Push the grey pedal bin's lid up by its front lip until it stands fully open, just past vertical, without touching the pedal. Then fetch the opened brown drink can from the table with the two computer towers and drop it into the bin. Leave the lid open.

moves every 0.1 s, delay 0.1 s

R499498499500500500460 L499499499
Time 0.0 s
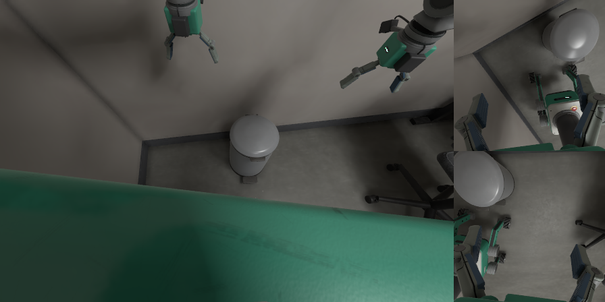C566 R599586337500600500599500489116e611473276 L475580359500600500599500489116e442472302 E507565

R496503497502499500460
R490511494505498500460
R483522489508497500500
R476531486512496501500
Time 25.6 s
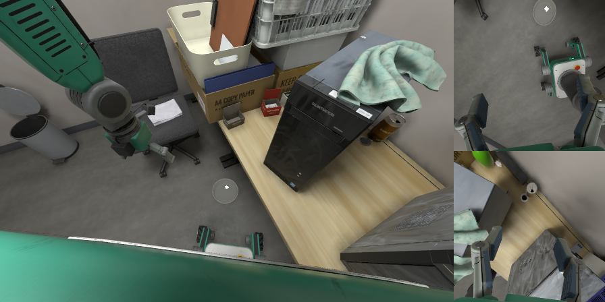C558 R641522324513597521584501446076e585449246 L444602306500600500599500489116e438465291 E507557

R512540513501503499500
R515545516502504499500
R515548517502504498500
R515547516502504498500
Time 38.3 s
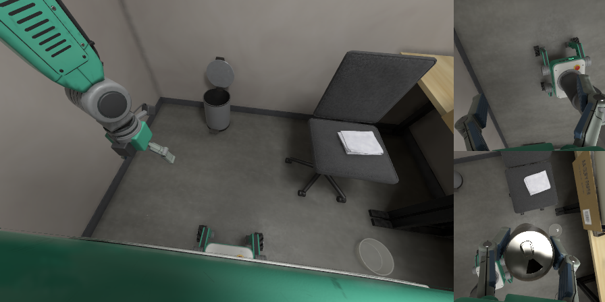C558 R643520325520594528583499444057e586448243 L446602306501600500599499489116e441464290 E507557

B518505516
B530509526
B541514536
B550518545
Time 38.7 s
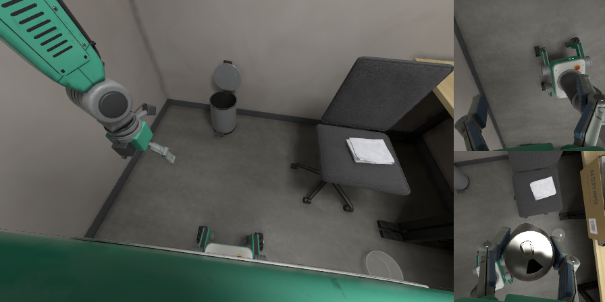C558 R642522326518594529583501444057e582448245 L444602307499600500599501489116e436465292 E507557

B558521552
B563522556
B565523559
B566523559
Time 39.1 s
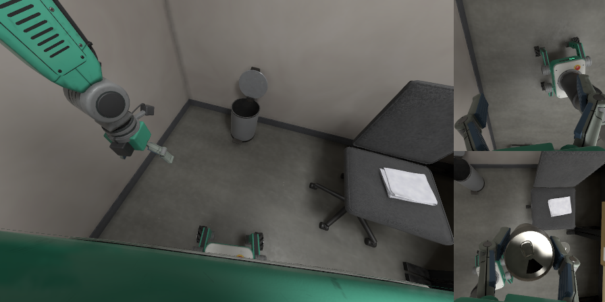C558 R641521326519594528583500444057e581448244 L443602307500600500599500489116e436465292 E507557

B564521557
B559519554
B552517548
B544515540
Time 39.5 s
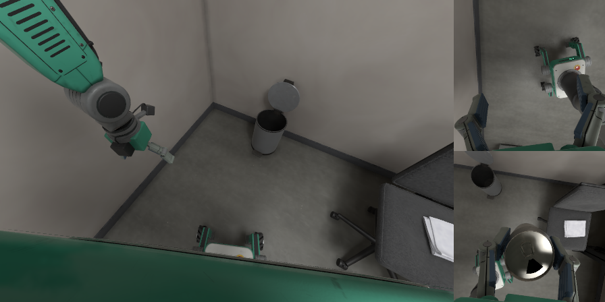C558 R642521326519594528583500444057e583448243 L444602306500600500599500489116e437465290 E507557

B534512531
B522508521
B511503510
B507499506
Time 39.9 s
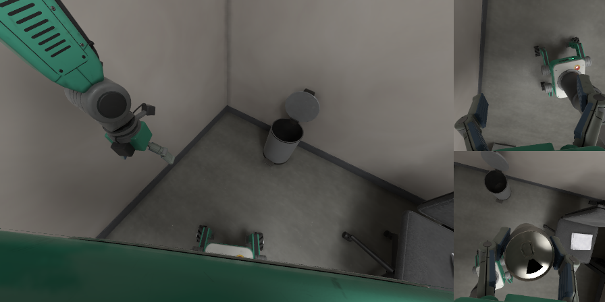C558 R643521325520594528583499444057e584448242 L445602306500600500599499489116e439464290 E507557

B512495509
B523493517
B534490525
B544488532
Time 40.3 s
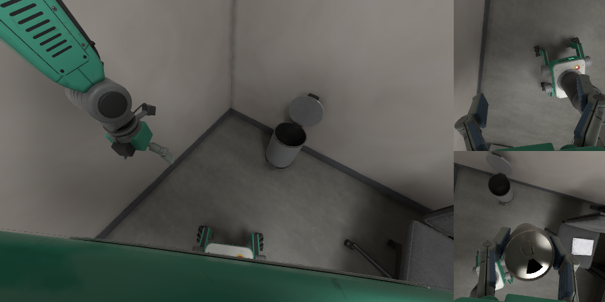C558 R643521326519594529583500444057e584448245 L445602307500600500599500489116e438465292 E507557

B552486538
B560485543
B565484546
B568483549
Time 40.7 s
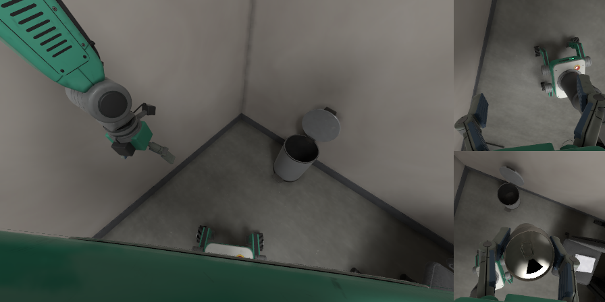C558 R643521326519594528583500444057e583448245 L445602307500600500599500489116e438465292 E507557

B569483551
B570483551
B568483549
B563484546
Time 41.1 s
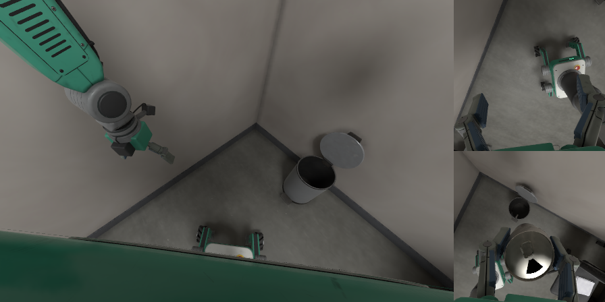C558 R642521326519594528583500444057e582448244 L444602307500600500599500489116e437465291 E507557

B557485543
B551487537
B542489531
B533491524
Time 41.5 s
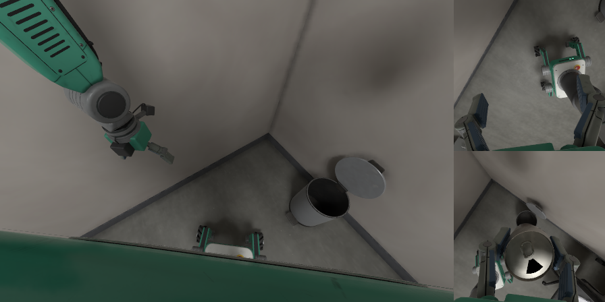C558 R642521326519594528583500444057e582448243 L444602306500600500599500489116e437465291 E507557

B522494517
B511496508
hold
hold
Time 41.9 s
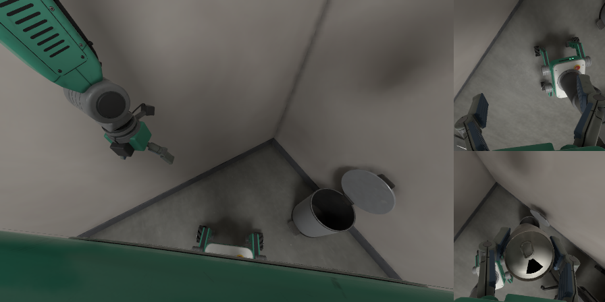C558 R642521326519594528583500444057e582448243 L444602306500600500599500489116e437465290 E507557

hold
hold
hold
hold
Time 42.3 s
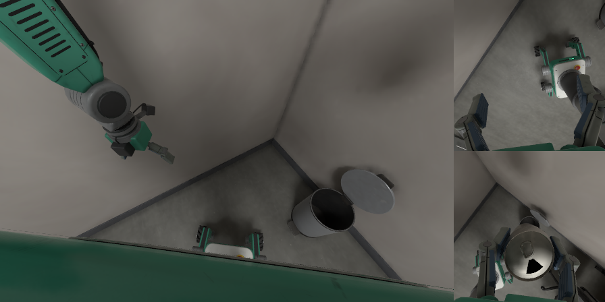C558 R642521326519594528583500444057e583448244 L444602306500600500599500489116e438465291 E507557

hold
hold
hold
hold
R499501499 L499502499
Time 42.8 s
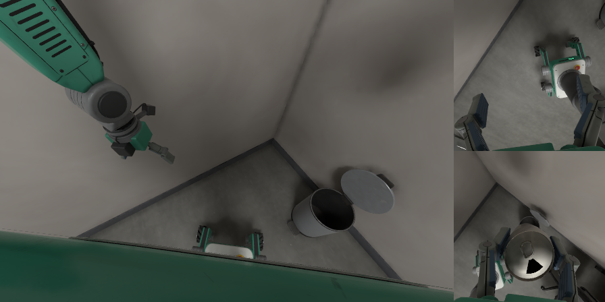C558 R643521326519594528583500444057e583448244 L444602307500600500599500489116e438465291 E507557

R499507499e501510503 L499508499e499510501
R498515499e501519502 L499516499e499518500
R498522499e501525503 L499523499e499524501
R499526499e501524504 L499527499e502528505
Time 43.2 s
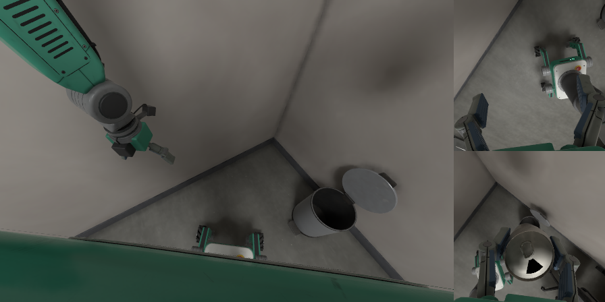C558 R642522326519594528583500444057e583448244 L445603306500600500599500489116e438465292 E507557

R499524499e501524504 L499525499e501526504
R499522499e501523503 L499522500e500524502
R498518498e500522502 L499519499e499522500
R498518498e500522502 L499520499e499522501
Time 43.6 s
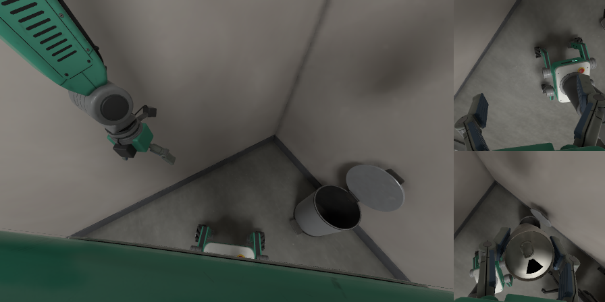C558 R643523326519594528583500444057e583448244 L445604307500600500599500489116e439466293 E507557

R498519499e501523503 L499521499e499523501
R499521499e501523503 L499521499e499523501
R499518499e501523502 L499518499e498521499
R499510499e500520501 L499511499e496515495
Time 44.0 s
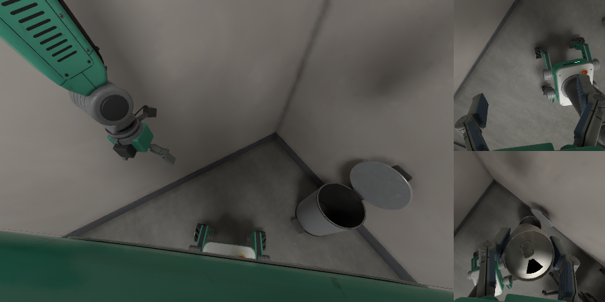C558 R643523326519594528583500444057e583448244 L444603306500600500599500489116e439466292 E507557

hold
hold
hold
R499500499
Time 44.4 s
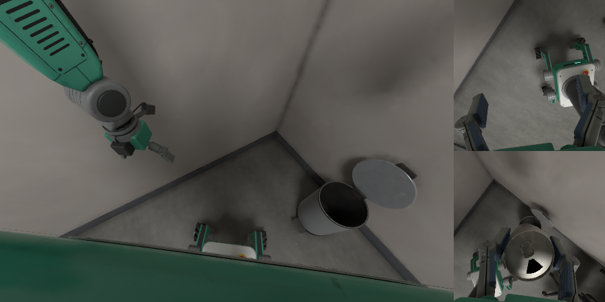C558 R643521326519594528583500444057e583448244 L445602307500600500599500489116e438464291 E507557

hold
R499503498
R499512496
R500525494500501500500
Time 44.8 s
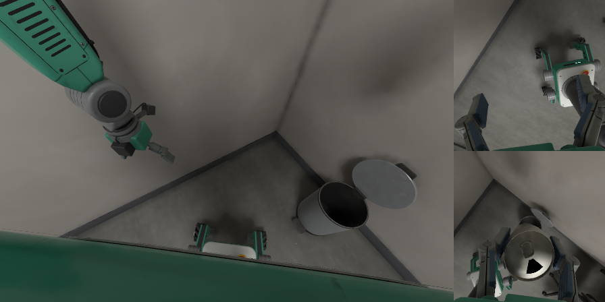C558 R643524325519594528583500444057e584448244 L445602307500600500599500489116e438464291 E507557

R501539491
R501548489500502500500
R501553488500502500500
R501554488500502500500
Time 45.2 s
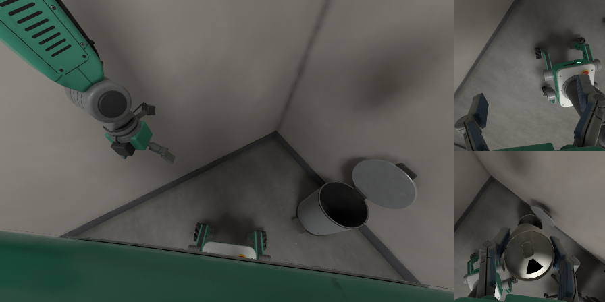C558 R644542322519594528582500442057e587450248 L445602307500600500599500489116e438464291 E507557

R501554488500502499500
R501554488
R501554488501502500500
R501554488501502500500
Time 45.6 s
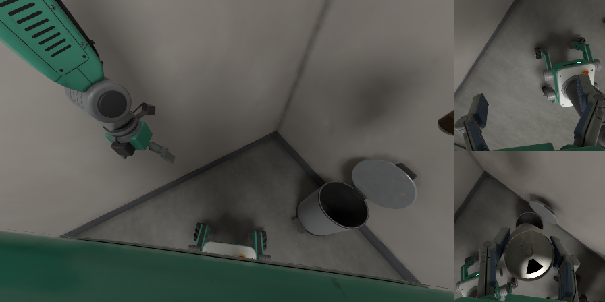C558 R645565317521594527580500440057e595455255 L445602307500600500599500489116e438464291 E507557

R501554488500502500500
R501555489500502500500
R501555489
R501554488500502500500
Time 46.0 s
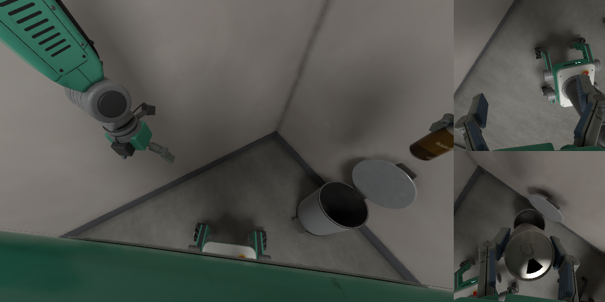C558 R645589313521594527578500438057e606465264 L445602306500600500599500489116e438464291 E507557

R501554488
R501554489500502499500
R501554490
R501554491501501500500
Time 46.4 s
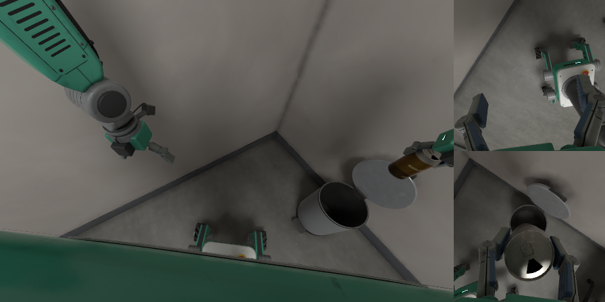C558 R646612309522594526577499436057e617480274 L444602306500600500599500489116e438464291 E507557

R502555492501501500500
R502555493
R502554495500501500500
R502554497500501500500
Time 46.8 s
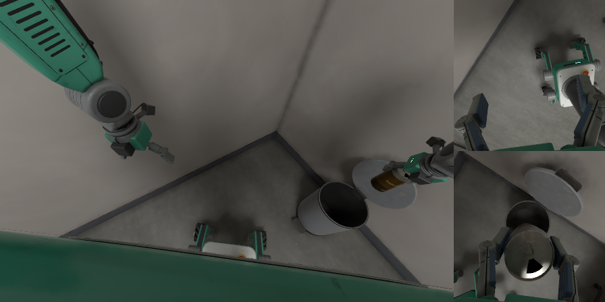C558 R647635307522594526576500435057e627500280 L444602306500600500599500489116e437464291 E507557

R502555498
R502555498501501500500
R503555500
R503555501
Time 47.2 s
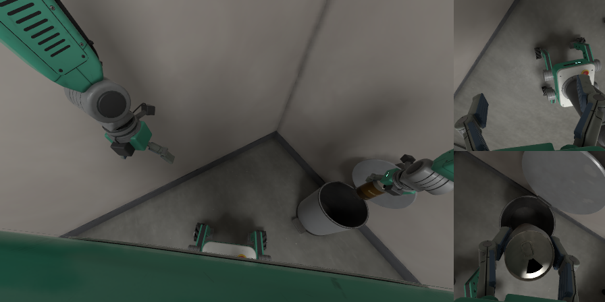C558 R649659306523594525575500434057e631523284 L444602306500600500599500489116e437464291 E507557

R502554503
R502554504
R502554504
R502554503
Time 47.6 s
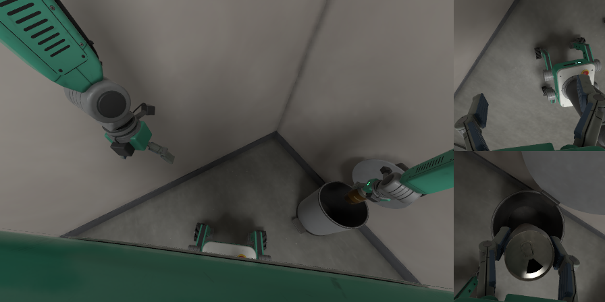C558 R650685308523594525575500434057e630547284 L444602306500600500599500489116e437464291 E507557

R502552503
R501550503
R500547502
R499542501
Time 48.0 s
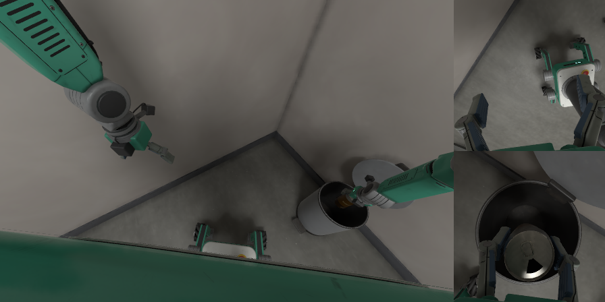C558 R651704309523594525575500434057e625570280 L444602306500600500599500489116e437464291 E507557

R498535501
R498526501500500500539
R498513500
hold
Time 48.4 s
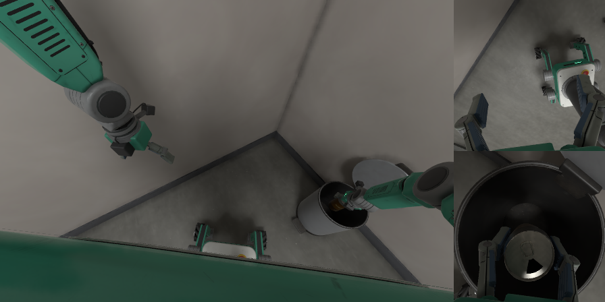C558 R651716309523594525575500434064e620585274 L444602306500600500599500489116e437464291 E507557

hold
hold
hold
hold
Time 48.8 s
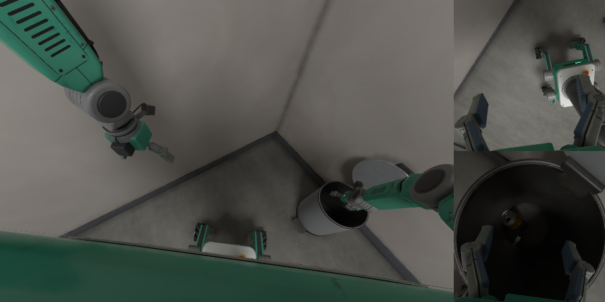C558 R651716309523594525575500434096e620585274 L444602306500600500599500489116e437465291 E507557

hold
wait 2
R499498501
hold
hold
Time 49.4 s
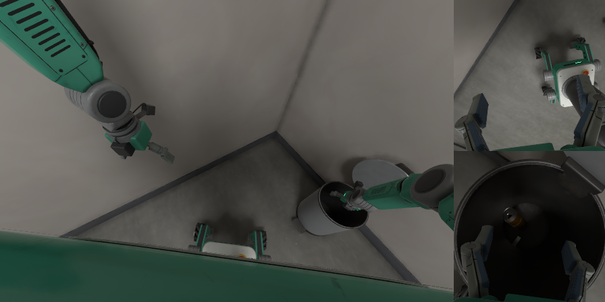C558 R651716309523594525575500434096e620585274 L444602306500600500599500489116e437465291 E507557

hold
R498483497
R496468495
R495454494
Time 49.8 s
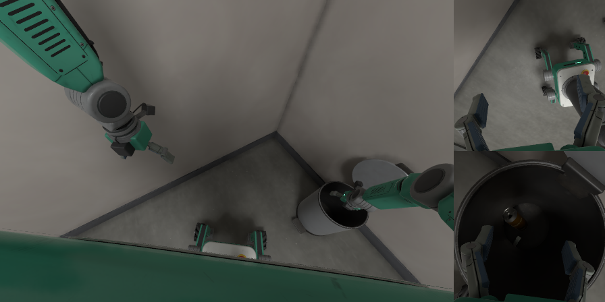C558 R650713309523594526575500434096e623577278 L444602306500600500599500489116e437464291 E507557

R492451490
R490448488499500501500
R488450486
R486452483498500502500
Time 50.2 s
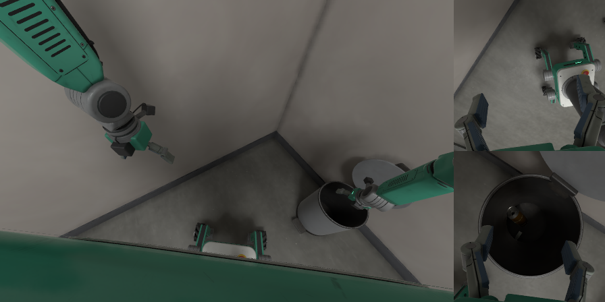C558 R647693305522594525575500434096e629555283 L444602306500600500599500489116e438465291 E507557

R484453480497500503500
R482455478496500503500
R481456477496500503500e505456500
R480457477495500503500e503458498
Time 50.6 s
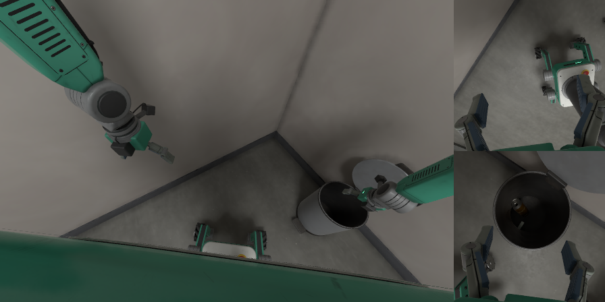C558 R640675297518596522575500434096e632536284 L444602306500600500599500489116e437465291 E507557

R481459478496500503500e500462498
R484467483497500503500e497469500
R489477487497500502500e497479500
R494487493
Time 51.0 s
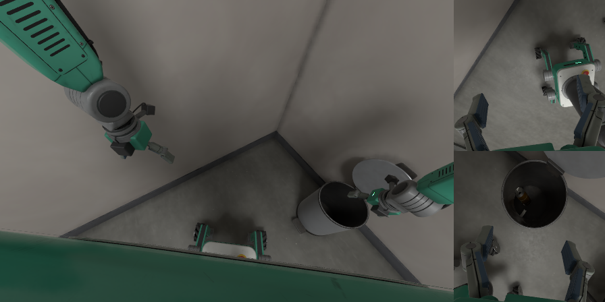C558 R633661289514597517575501434096e633523283 L444602306500600500599500489116e438464291 E507557

hold
hold
hold
hold
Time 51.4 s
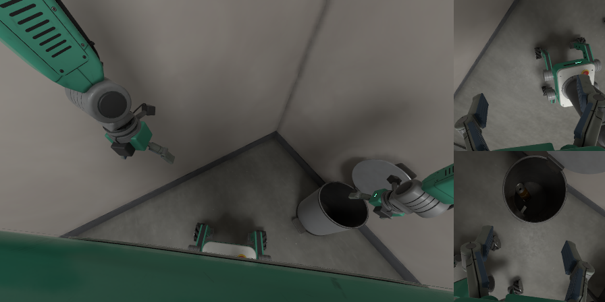C558 R633660288514598516575500434096e632522283 L444602307500600500599500489116e438465291 E507557

hold
hold
hold
hold
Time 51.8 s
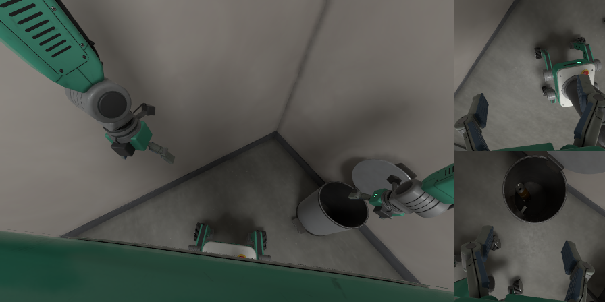C558 R633660288514598516575500434096e632522283 L444602306500600500599500489116e438465291 E507557

hold
hold
hold
hold
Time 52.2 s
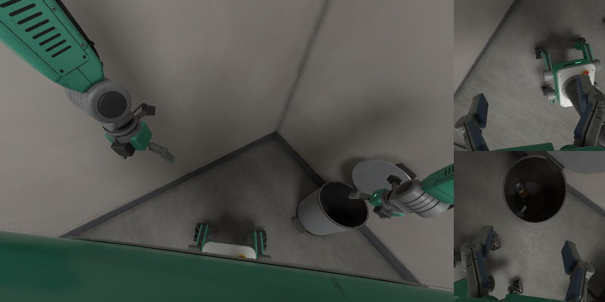C558 R633660288514598516575500434096e632522283 L444602306500600500599500489116e438465291 E507557

done
